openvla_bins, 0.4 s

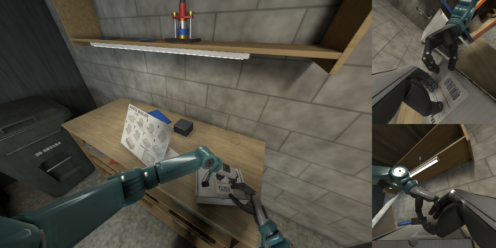R 205 296 540, -73 -14 67, 30 -94 13, 19, tips 15 29 124, 21 64 125, 4 63 125. L 191 273 607, 6 68 73, -100 0 9, 33, tips 11 -24 124, 21 -72 126, 4 -73 126. Base. Head 11 37. Camera 674, 0 -80 -61

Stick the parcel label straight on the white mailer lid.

176 123 106 128 128 128 50 128 128 128 128 128 128 128 128 128 126 145 107 128 128 128 110 132 131 128 128 128 128 128 128 128 128 128 128 128 128
